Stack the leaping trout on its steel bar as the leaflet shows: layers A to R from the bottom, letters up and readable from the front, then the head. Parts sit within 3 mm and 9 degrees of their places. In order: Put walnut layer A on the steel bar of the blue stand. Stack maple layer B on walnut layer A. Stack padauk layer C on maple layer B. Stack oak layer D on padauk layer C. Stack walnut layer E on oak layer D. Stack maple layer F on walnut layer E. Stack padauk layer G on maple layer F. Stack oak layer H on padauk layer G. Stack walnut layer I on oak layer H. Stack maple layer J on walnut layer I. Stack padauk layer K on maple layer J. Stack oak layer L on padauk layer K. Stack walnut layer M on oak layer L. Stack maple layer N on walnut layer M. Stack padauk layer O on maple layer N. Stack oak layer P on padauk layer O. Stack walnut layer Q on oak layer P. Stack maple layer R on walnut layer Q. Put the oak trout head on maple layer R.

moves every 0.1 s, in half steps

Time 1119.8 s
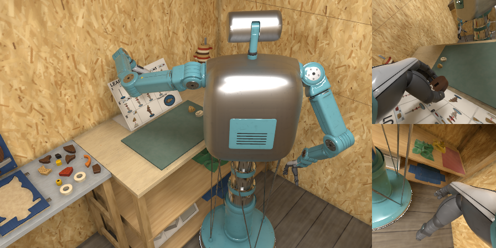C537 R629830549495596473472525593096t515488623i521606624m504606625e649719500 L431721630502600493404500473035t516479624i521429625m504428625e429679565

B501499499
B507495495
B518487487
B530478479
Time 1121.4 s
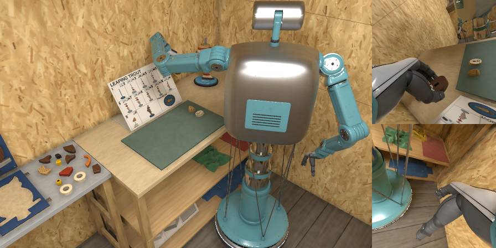C537 R659830566490596474487525596096t515488623i521606624m504606625e670719515 L475721677501600493401500489035t515479624i521429625m504428625e463679614

hold
L506488513500492500500
L518474530500480500500
L534456555500462500500
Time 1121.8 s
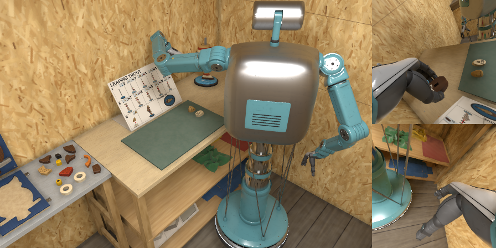C537 R659830566490596474487525596096t515488623i521606624m504606625e670719515 L477718680502600493402500482035t514479624i521429625m503428625e463679615

L546438574500448500500
L552426587502440499500
L554422592503438501500
L554422594501436502500t502493499m500502499
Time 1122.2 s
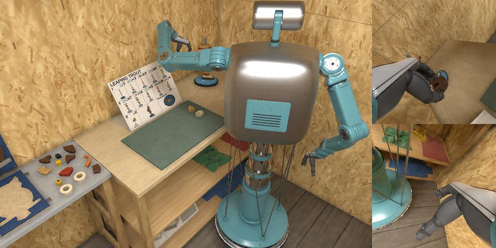C537 R659830566490596474487525596096t515488623i521606624m504606625e670719515 L487704698504600494417500444035t514479624i521429625m503428625e468678623

L556422594502436499500
L556428592502438499500
L554436592503442501500
L553456590503450501500
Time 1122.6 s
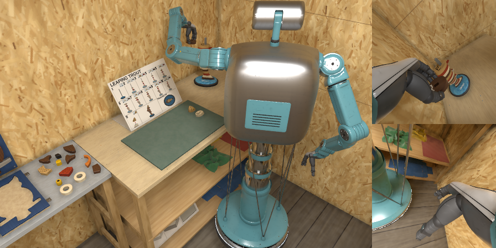C537 R659830566490596474487525596096t515488623i521606624m504606625e670719515 L499688717506600496450500413035t515479624i521429625m503429625e479673637

L552476587503460501500
L548494581503470501500
L544502574501476502500
L534506555501482502500
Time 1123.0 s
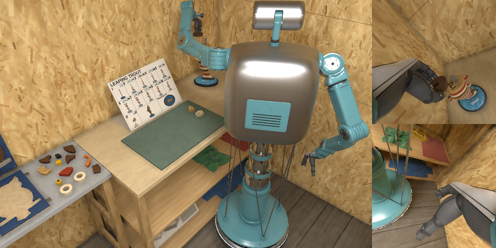C537 R659830566490596474487525596096t515488623i521606624m504606625e670719515 L510685734507600498472500404035t515479624i521429625m503429625e494667648

L521504535503488501500
L510504518
L502502506
hold
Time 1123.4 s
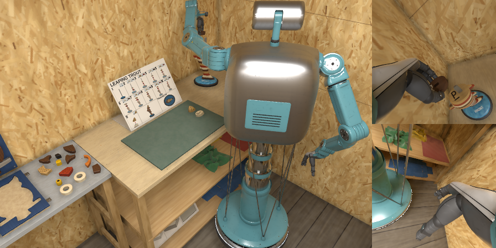C537 R659830566490596474487525596096t515488623i521606624m504606625e670719515 L513686739507600499478500403035t515479624i521429625m503429625e499665651

hold
hold
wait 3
L507502496
L514502490499498503500
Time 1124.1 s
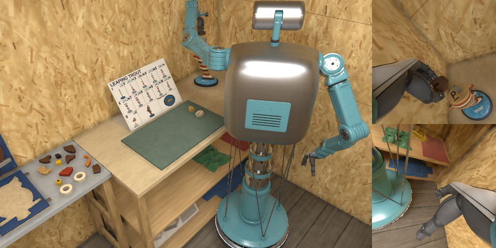C537 R659830566490596474487525596096t515488623i521606624m504606625e670719515 L513686739507600499477501403035t515479624i521429625m503429625e499666651

L520504483499498504500
L525504480
L525508480501500502500
L519508481
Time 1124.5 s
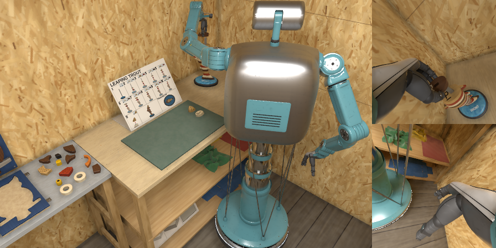C537 R659830566490596474487525596096t515488623i521606624m504606625e670719515 L518687735504600499478500402035t515479624i521429625m503429625e496670649

L513510488500498500500
L508510493
L503510497
L502512499
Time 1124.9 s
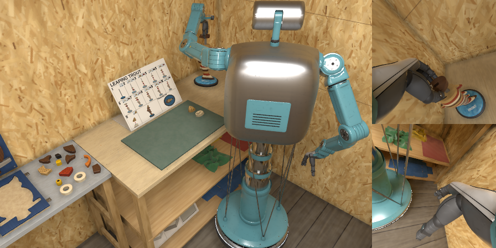C537 R659830566490596474487525596096t515488623i521606624m504606625e670719515 L520689733504600500479500402035t515479624i521429625m503429625e495673648

L500514500
L500512500
hold
L500502500
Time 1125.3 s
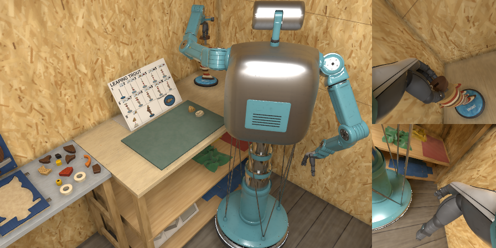C537 R659830566490596474487525596096t515488623i521606624m504606625e670719515 L520691733504600499479500402035t516479624i521430625m503429625e495674648

hold
hold
hold
L502502499501500504500
L504502499502500508500
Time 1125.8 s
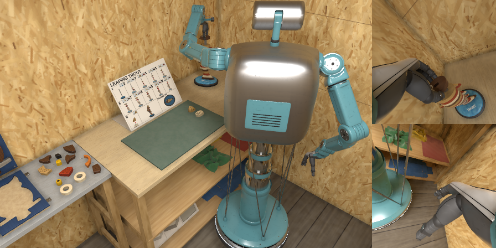C537 R659830566490596474487525596096t515488623i521606624m504606625e670719515 L520691733504600500479500402035t516479624i521430625m503429625e495674647

L504506499500500508500
L500508500
L500508500
L500508500
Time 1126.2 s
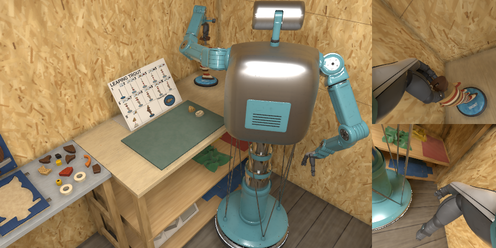C537 R659830566490596474487525596096t515488623i521606624m504606625e670719515 L520693733500600500479500402035t515479624i521429625m503429625e495675647

hold
L500502500t499493499
hold
hold
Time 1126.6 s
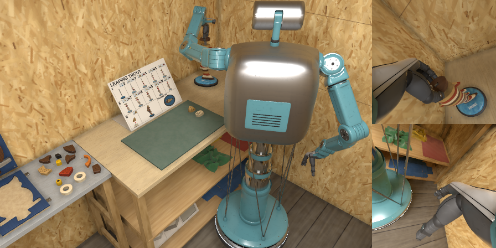C537 R659830566490596474487525596096t515488623i521606624m504606625e670719515 L520694733500600500479500402035t515479624i521430625m503429625e495675647

hold
L500506500
L500512500
L498518501
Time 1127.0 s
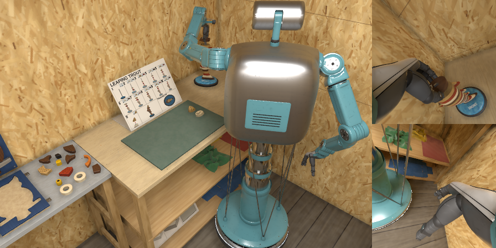C537 R659830566490596474487525596096t515488623i521606624m504606625e670719515 L520695733500600500479500402035t514479624i521430625m503428625e495676647

L497524499t502493499
L499526498
L500526500
L500520500
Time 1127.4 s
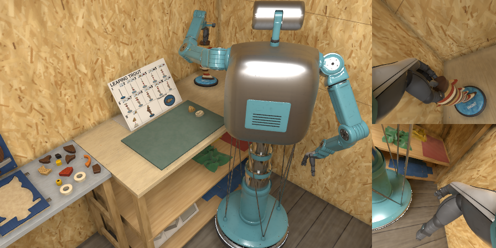C537 R659830566490596474487525596096t515488623i521606624m504606625e670719515 L520700733500600500479500402035t515479624i521430625m503429625e494679646

L500512500
L500506500
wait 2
Lt500496500i500503500m500501500
L500502500t500499500i500500501m500500501
Lt500501500i500499500m500499500
L498500501t500502500i500498500m500498500
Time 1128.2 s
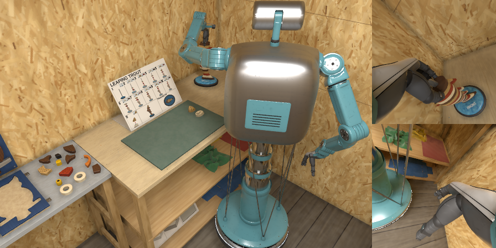C537 R659830566490596474487525596096t515488623i521606624m504606625e670719515 L520701733500600500479500402038t515481625i521428626m503428625e494679646

L492494500t500502499i500498499m500497499
L484486503t500503500i500497500m500497500
L469472508t500504500i500494500m500495500
L458460507500502500500
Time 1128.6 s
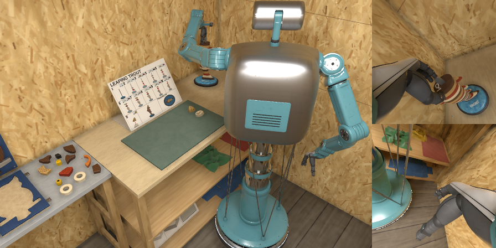C537 R659830566490596474487525596096t515488623i521606624m504606625e670719515 L515697734500600500479500402046t515484624i521423626m503423625e493677646

L455462495499508498500m501497500
L461470476499520498500e468482485
L476490443499540498500
L491508409499560498500
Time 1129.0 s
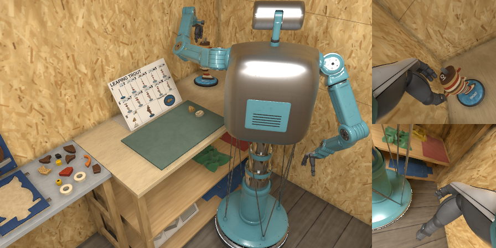C537 R659830566490596474487525596096t515488623i521606624m504606625e670719515 L509693728501600500464500407049t515485624i521421626m504421625e487674643

L499522387499572498500
L505528379497576497500
L506532379495578497500
L507540381495576497500
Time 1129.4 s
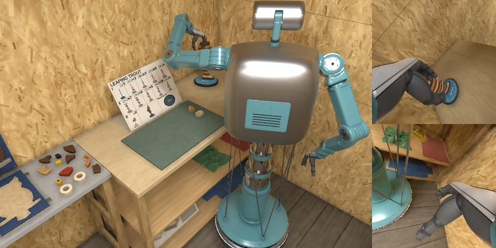C537 R659830566490596474487525596096t515488623i521606624m504606625e670719515 L509699701501600499417500444049t515485624i521421626m504421625e473679629

L506558391495570497500
L505576402495562497500
L504592411496556499500
L503600415496554499500
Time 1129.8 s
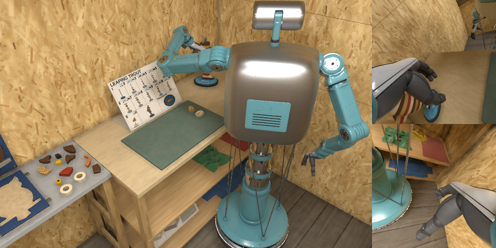C537 R659830566490596474487525596096t515488623i521606624m504606625e670719515 L510716680500600497401500486049t515485624i521421626m504421625e466683617

L504602417494552500500
L504602419494552500500
L506602419496552499500e494516475
L504600419498552501500e497518476
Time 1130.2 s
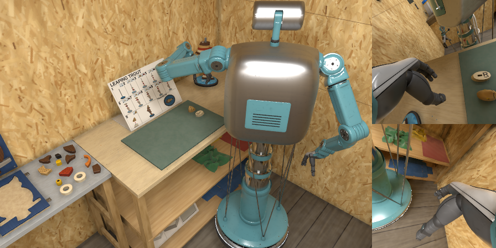C537 R659830566490596474487525596096t515488623i521606624m504606625e670719515 L511735665499600494402500519049t515485624i521421626m504421625e464687610

L504594424498548501500e502522479
L504588425498546501500
L505574427498546501500
L505558429498544501500
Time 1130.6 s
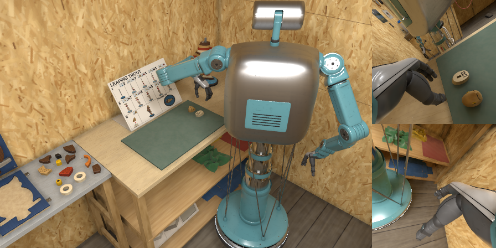C537 R659830566490596474487525596096t515488623i521606624m504606625e670719515 L511753649496600494415500552049t515485624i521421626m504421625e464691606

L503538443498534501500
L502524458500524500500
L499512477500514500500
hold
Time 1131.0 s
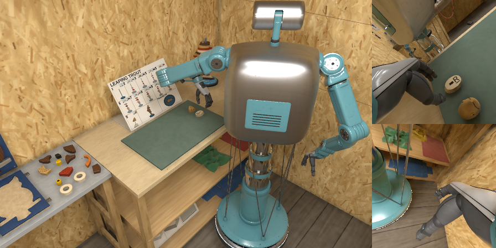C537 R659830566490596474487525596096t515488623i521606624m504606625e670719515 L511759639495600495427500568049t515485624i521421626m504421625e464692604

hold
hold
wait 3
L497504497
L493512490
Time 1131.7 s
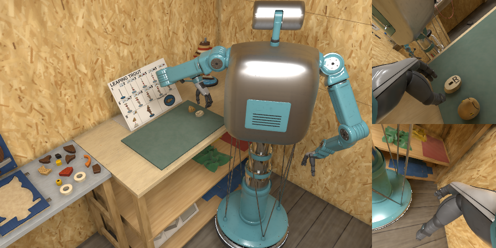C537 R659830566490596474487525596096t515488623i521606624m504606625e670719515 L511760639495600495427500568049t515485624i521421626m504421625e464692604

L484522482
L480530477500498500500
L483532478
L486530483
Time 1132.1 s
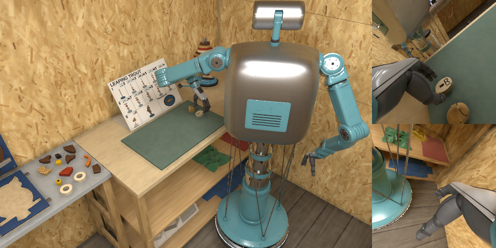C537 R659830566490596474487525596096t515488623i521606624m504606625e670719515 L507766634495600495426500567049t515485624i521421626m504421625e462691601

L490526488
L493524492
L496518495
L497512499
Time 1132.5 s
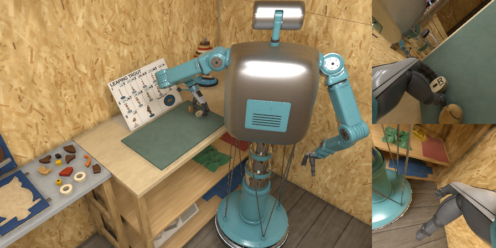C537 R659830566490596474487525596096t515488623i521606624m504606625e670719515 L506770633495600495426500567049t515485624i521421626m504421625e463692599

hold
Lm500500501
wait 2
L498502501t500495500i500506500m500504501
L498500501
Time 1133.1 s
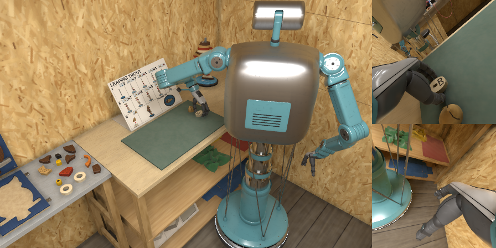C537 R659830566490596474487525596096t515488623i521606624m504606625e670719515 L506770633496600495426501567045t515483624i521425626m504422625e463693599

L498500501t500495500i500506500m500504501
Lt500496500i500506500m500505500
Lt500496500i500506500m500505500
Lt500496500i500506500m500505500
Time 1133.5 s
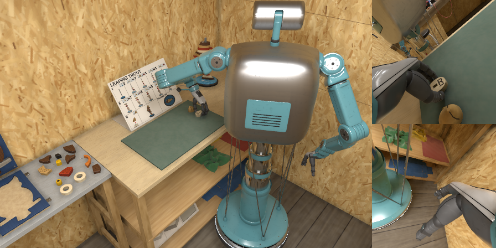C537 R659830566490596474487525596096t515488623i521606624m504606625e670719515 L506770633495600495426500567035t515479624i521431626m504427625e463692599

Lt500501500i500501500m500505500
Lm500505500
Lm500505500
Lm500505500
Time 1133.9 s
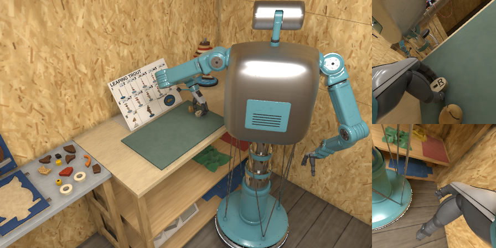C537 R659830566490596474487525596096t515488623i521606624m504606625e670719515 L506770633495600495426500567034t515481624i521432626m504432625e463692599

Lt500496500i500504499m499500500
Lt500491499i499506499m500500499
hold
Lt500492499i500505499m500502500
Li500506499m500503500
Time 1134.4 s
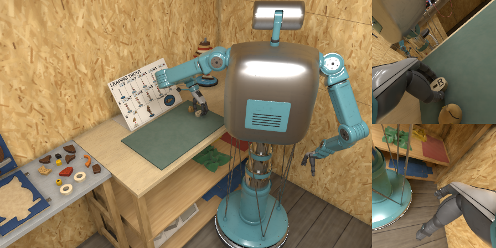C537 R659830566490596474487525596096t515488623i521606624m504606625e670719515 L506770633495600495426500567032t515479625i521433626m504432625e463692599

L502498499
L500490500
L500476500
L500454500
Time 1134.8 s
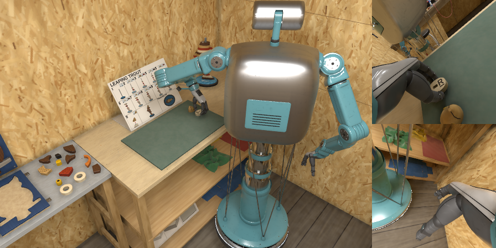C537 R659830566490596474487525596096t515488623i521606624m504606625e670719515 L506768633495600495426500567031t515479625i521433626m504432626e462690599

L500440500
L500448500
L500464500
L500482500
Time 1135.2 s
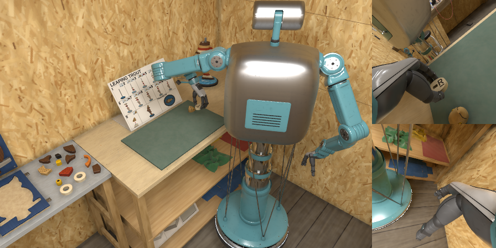C537 R659830566490596474487525596096t515488623i521606624m504606625e670719515 L506757633495600495426500567031t515479625i521433626m504432626e459682600

L500494500
hold
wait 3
L498500501
hold
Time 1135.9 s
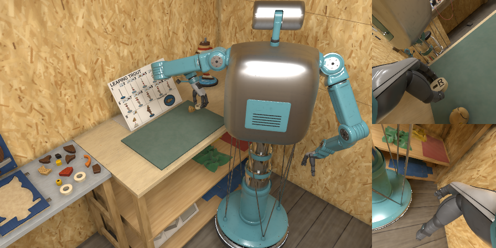C537 R659830566490596474487525596096t515488623i521606624m504606625e670719515 L506757633495600495426500567031t515479625i521433626m504432626e458681600

hold
hold
L502488512500492500500
L503474529500482500500
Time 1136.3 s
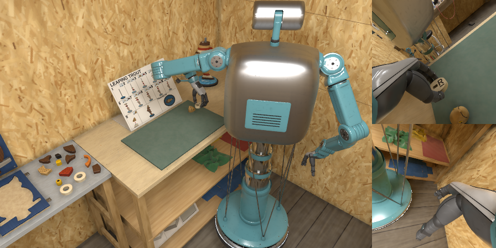C537 R659830566490596474487525596096t515488623i521606624m504606625e670719515 L506756634495600495425500566031t515479625i521433626m504432626e458681601

L503454556500466500500
L505436576500450500500
L504424589500442500500
L506420594500440500500
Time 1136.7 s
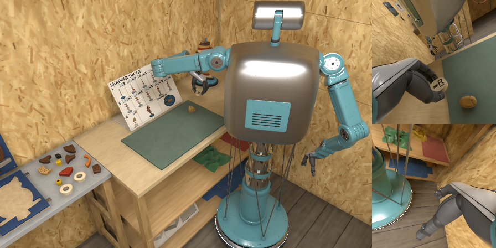C537 R659830566490596474487525596096t515488623i521606624m504606625e670719515 L507741651497600493405500533031t515479625i521433626m504432626e458678603

L507418596500438500500
L507418596500438500500
L505418597503438501500
L507418596503438501500
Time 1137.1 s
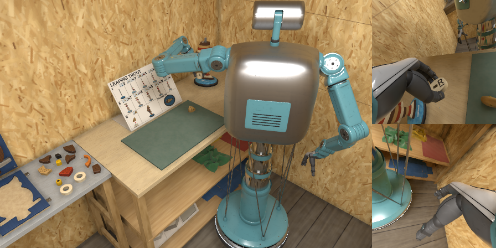C537 R659830566490596474487525596096t515488623i521606624m504606625e670719515 L509723672500600493401499487031t515479625i521433626m504432626e460678608

L507420596500438500500
L507420596500438500500
L507418596502438499500
L507418596503438501500
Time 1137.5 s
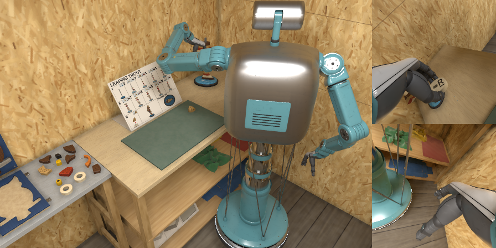C537 R659830566490596474487525596096t515488623i521606624m504606625e670719515 L510705692504600493417500445031t515479625i521433626m504432626e466679618

L507418596503438501500
L507420596501438502500
L506428594500440500500
L506440594503446501500
